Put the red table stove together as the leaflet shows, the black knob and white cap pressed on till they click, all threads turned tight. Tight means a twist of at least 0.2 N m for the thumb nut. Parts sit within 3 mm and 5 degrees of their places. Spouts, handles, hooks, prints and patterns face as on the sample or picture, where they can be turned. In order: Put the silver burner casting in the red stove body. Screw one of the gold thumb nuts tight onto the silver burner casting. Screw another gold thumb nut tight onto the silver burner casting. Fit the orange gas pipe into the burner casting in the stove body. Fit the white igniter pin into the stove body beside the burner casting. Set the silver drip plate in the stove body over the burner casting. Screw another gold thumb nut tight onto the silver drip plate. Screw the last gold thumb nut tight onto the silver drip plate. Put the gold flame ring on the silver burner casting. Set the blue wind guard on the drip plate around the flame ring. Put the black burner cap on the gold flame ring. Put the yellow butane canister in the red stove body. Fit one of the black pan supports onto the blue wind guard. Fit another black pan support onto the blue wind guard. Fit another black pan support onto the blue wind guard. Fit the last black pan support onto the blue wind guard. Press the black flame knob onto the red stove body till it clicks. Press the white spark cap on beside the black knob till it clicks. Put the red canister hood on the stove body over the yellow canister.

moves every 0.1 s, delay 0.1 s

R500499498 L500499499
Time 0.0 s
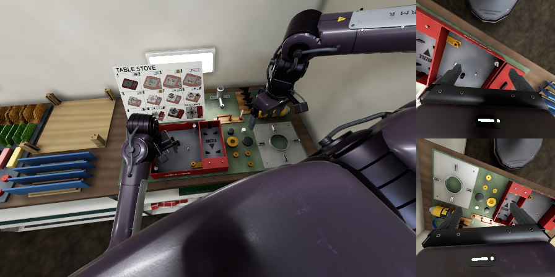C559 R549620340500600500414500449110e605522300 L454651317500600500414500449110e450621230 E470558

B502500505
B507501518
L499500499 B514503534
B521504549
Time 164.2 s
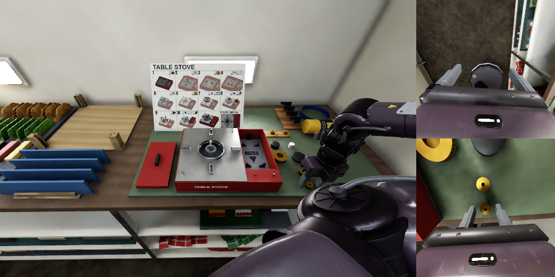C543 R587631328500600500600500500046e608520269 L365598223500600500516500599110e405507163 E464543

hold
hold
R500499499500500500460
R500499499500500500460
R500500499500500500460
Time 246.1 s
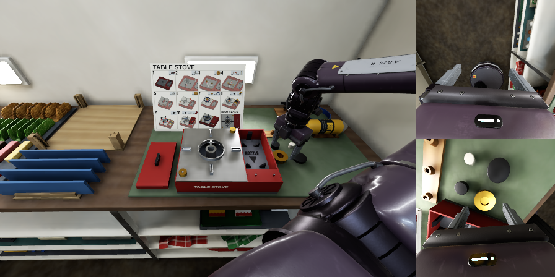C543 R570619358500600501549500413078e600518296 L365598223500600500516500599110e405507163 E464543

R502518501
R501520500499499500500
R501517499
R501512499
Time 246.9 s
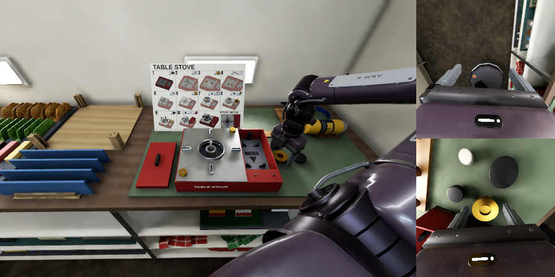C543 R571630359500600500550500413078e600524300 L365598223500600500516500599110e405507163 E464543

R500499499500500500460
R500499499500500500460
R500499499500500500460
hold
R500499499500500500460
R500499499500500500460
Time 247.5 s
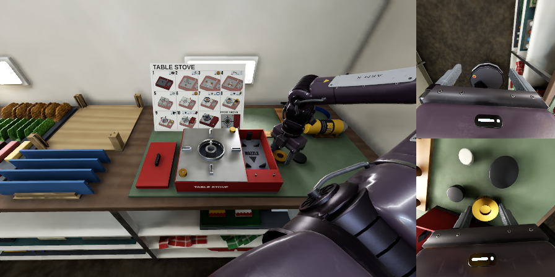C543 R571630359500600500550500413057e600524300 L365598223500600500516500599110e405507163 E464543

R501499499500500500490
R501499499500500500490
R500499499500500500490
R500499499
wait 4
R500490499
R500479499
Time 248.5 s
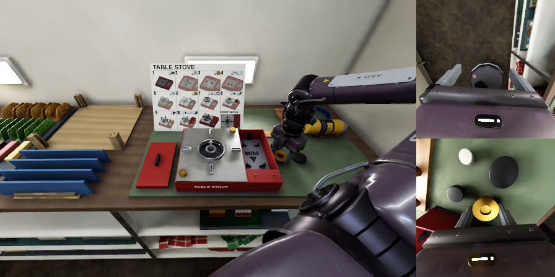C543 R571630359500600499550499413057e600524301 L365598223500600500516500599110e405507163 E464543

R499468499
R495461498
R488459498
R480462497
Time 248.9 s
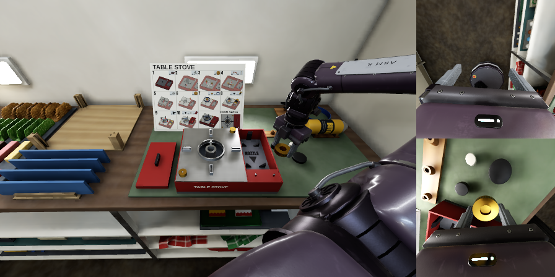C543 R570617359500600500550500413057e599518296 L365598223500600500516500599110e405507163 E464543

R468470496e490489503
R458476497e482483508
R452483496e479485514
R449487495e481491518
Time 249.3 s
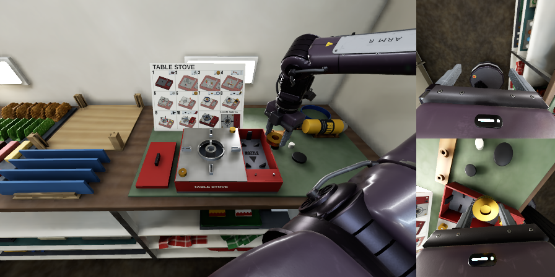C543 R556604358500600500550499413057e594512297 L365598223500600499516500599110e405507163 E464543

R449489495e480494519
R449489496e475492519 L501499499
R449490496
R449489497
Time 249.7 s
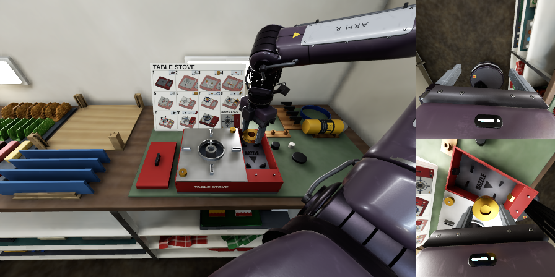C543 R534599356501600499550499413057e585508305 L365598223500600499516500599110e406507163 E464543

R449490496
R451494496e469497518
R459506496e475507522
R470519498e481514523
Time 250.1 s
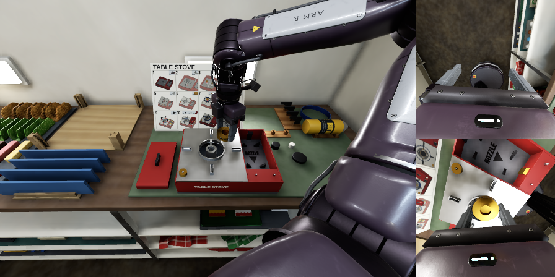C543 R511596354501600499550499413057e571505313 L365598223500600500516500599110e406507163 E464543

R484523500e489514518
R496520500
R501511499501500501500
hold
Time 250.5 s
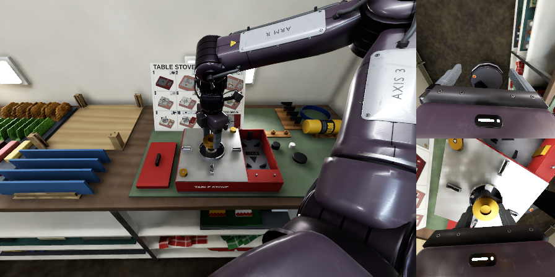C543 R502605354500600499550499413057e566510320 L365598223500600500516500599110e406507162 E464543

hold
hold
hold
hold
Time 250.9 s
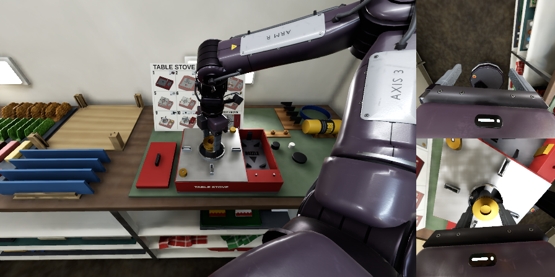C543 R502606354500600500550500413057e566510320 L365598223500600500516500599110e406507163 E464543

R501499500
R501499500
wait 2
R501500500
R501503500
R501504499499500500500
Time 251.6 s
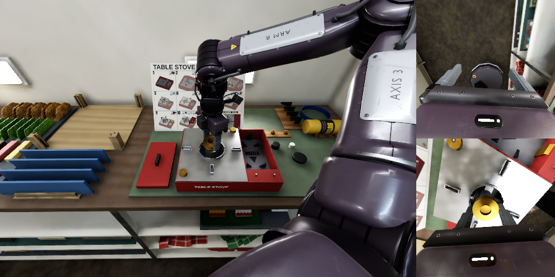C543 R502606354500600500550500413057e566510320 L365598223500600500516500599110e406507163 E464543

R501504499
R501505499
R501505499
R501505499
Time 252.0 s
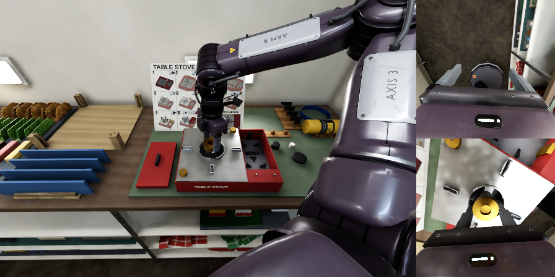C543 R502608354500600499550499413057e565511321 L365598223500600500516500599110e406507163 E464543

R501504500
R501504500
R501504499
hold
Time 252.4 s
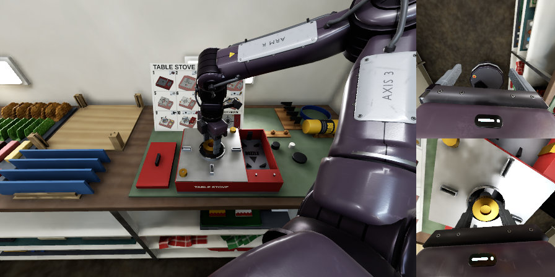C543 R502611354500600499550499413057e565512322 L365598223500600500516500599110e406507163 E464543

hold
R501500499500500500513
R501501499
hold
hold
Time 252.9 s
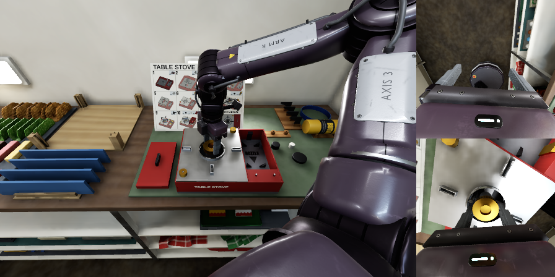C543 R502611354500600499550499413061e565512322 L365598223500600500516500599110e406507163 E464543

hold
R501493500
R501484500
R503476500
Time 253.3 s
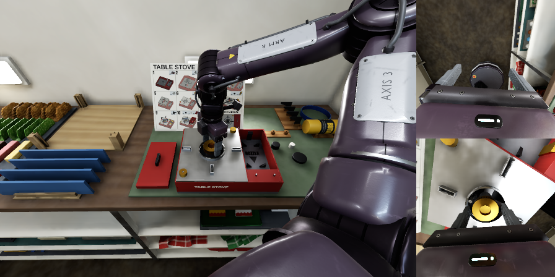C543 R503611354500600499550499413070e565512322 L365598223500600500516500599110e406507163 E464543

R507472500
R519477503
R534488506
R546497508
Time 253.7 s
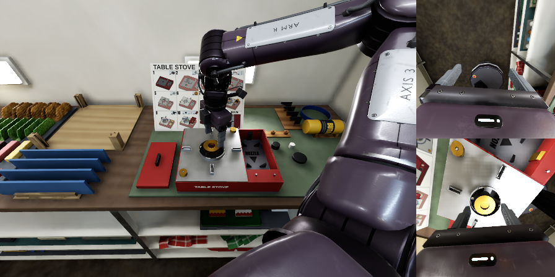C543 R506600355500600499550500413070e569509318 L365598223500600500516500599110e406507163 E464543

R552502509e529505486
R554505509e525503483
R554505509e520499481
R554504509e517497481
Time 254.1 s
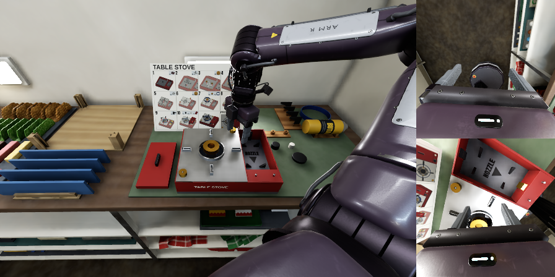C543 R527600359499600499550499413070e582512311 L365598223500600500516500599110e406507163 E464543

R554503509e516500483
R554504509
R554504509501500499500
R553504509
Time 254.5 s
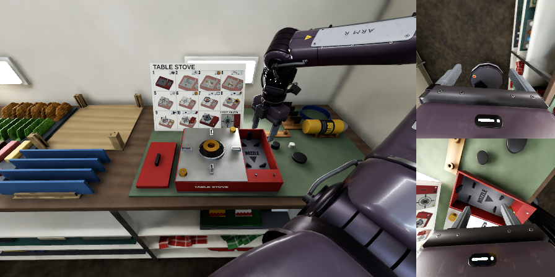C543 R551602363499600499550500413070e591512303 L365598223500600500516500599110e406507163 E464543

R552504509
R543503507
R531502504
R518501502
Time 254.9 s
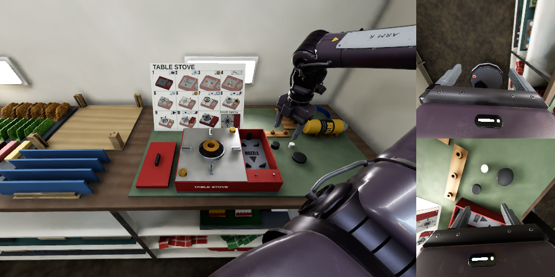C543 R573604367500600500550500413070e594513298 L365598223500600500516500599110e405507163 E464543

hold
R501499499
hold
hold
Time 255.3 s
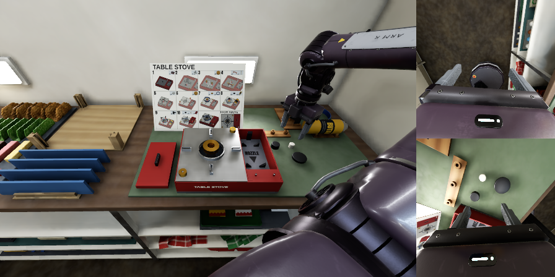C543 R577605368500600500550500413070e595513298 L365598223500600500516500599110e405507163 E464543

hold
hold
R499499498
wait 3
B500496504
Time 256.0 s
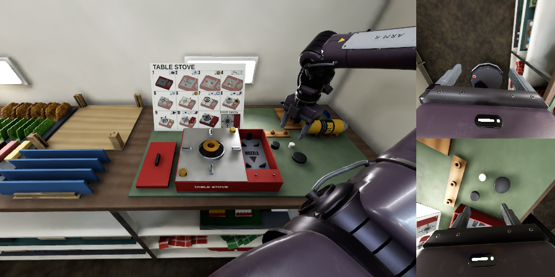C543 R577605368500600500550500413070e595513298 L365598223500600500516500599110e405507163 E464543

B499485513
B498470526
B498458536
B498450543
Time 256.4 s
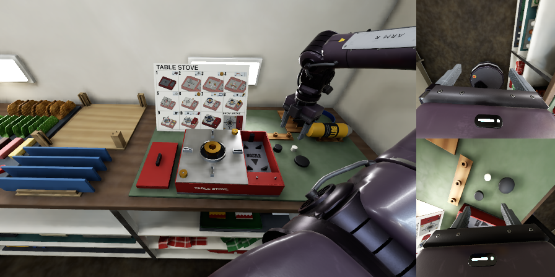C543 R578604368501600500550500413070e597513299 L365599223501600500515500599110e407507164 E464543

B498447545
B498450543
B499457537
B499469528
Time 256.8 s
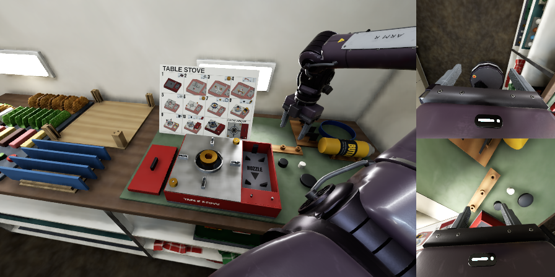C543 R577605368500600500550500413070e594513298 L364597223500600499516501599110e404507163 E464543

B499483516
hold
hold
hold
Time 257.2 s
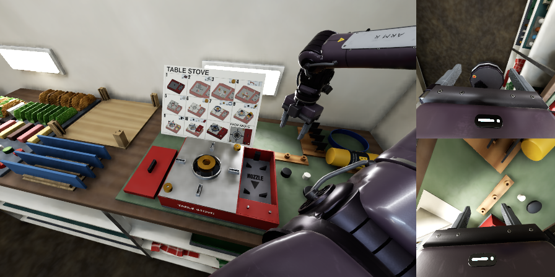C543 R576605367500600500550500413070e594513297 L364598222500600499515501599110e404507162 E464543

hold
hold
hold
hold
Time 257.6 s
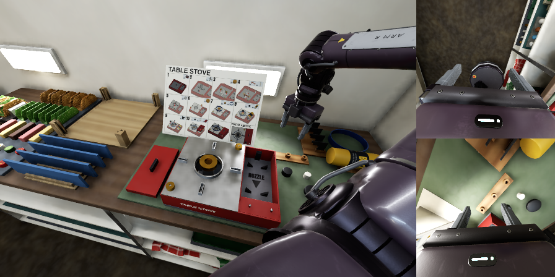C543 R577605368500600500550500413070e595513298 L365598223500600500516500599110e406507163 E464543

hold
hold
R508500501500496500500
R519501503500490500460
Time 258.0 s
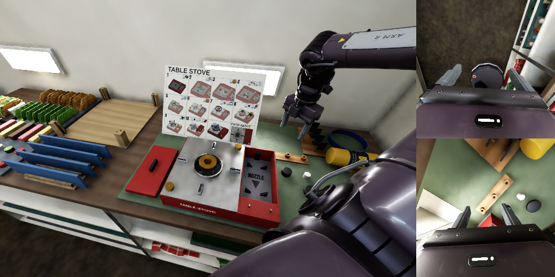C543 R577605368500600500550500413070e595513298 L365598223500600500516500599110e406507163 E464543

R532502507500483500460
R543503510500477500460
R549504511501473500500
R552504512501472500460
